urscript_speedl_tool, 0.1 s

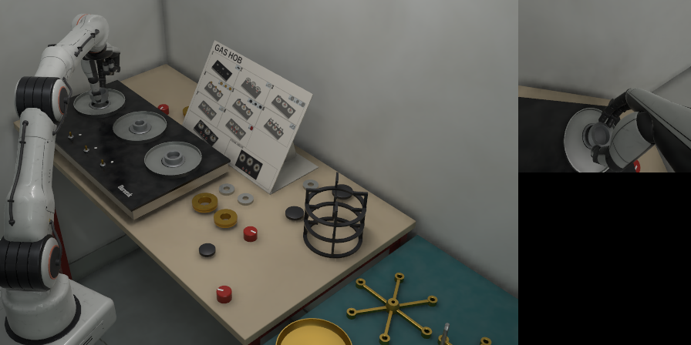R -498 1074 1819, 0 100 -3, -14 3 99, 50, tips 21 29 177, 33 101 178, 10 101 178, -14 61 79, -31 60 72. Base. Camera 1187, 0 61 79, 100 0 0

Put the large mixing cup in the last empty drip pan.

speedl(in_tool([0.003, 0.013, 0.011, 0.00, 0.00, 0.00]), a=5)
rq_move(189)
set_thumb([0.000, 0.000, 0.000])
set_index([0.000, 0.000, 0.000])
set_middle([0.000, 0.000, 0.000])
set_ring([0.000, 0.000, 0.000])
set_little([0.000, 0.000, 0.000])
set_base([0.000, 0.000, 0.00])
